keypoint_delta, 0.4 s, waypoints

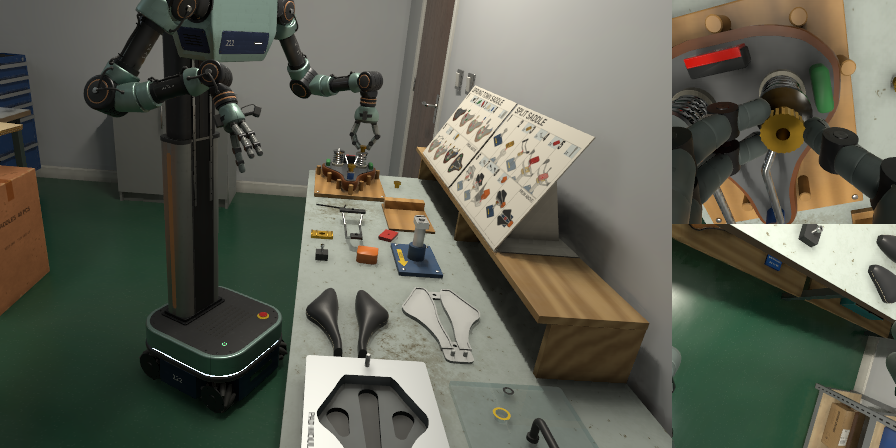R -199 349 1254, 43 83 -36, 35 -52 -78, 126, tips 0 -75 146, 12 74 147, -12 74 147. L 141 419 1840, 0 100 0, 97 0 -26, 19, tips 0 19 145, 12 -16 146, -12 -16 146. Base. Camera 557, 3 38 93, 100 -9 0

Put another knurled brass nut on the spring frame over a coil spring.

R500500500i500500500m500500500 L501501499482500498515500502t500487495i500510496m500509497 B500500500
